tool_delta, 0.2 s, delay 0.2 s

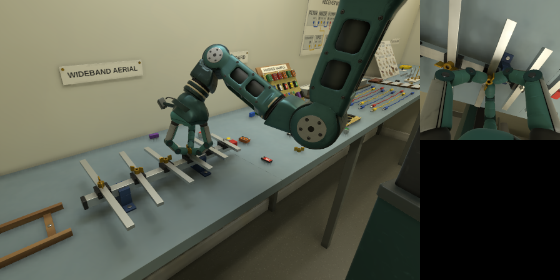R -54 303 545, -5 100 -1, 87 5 48, 9, tips 0 -14 136, 11 6 136, -10 6 136. Base. Camera 368, 0 44 90, 100 0 0

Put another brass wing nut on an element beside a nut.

R500499500500504561491t500506496i497494496m501496499 B500500500
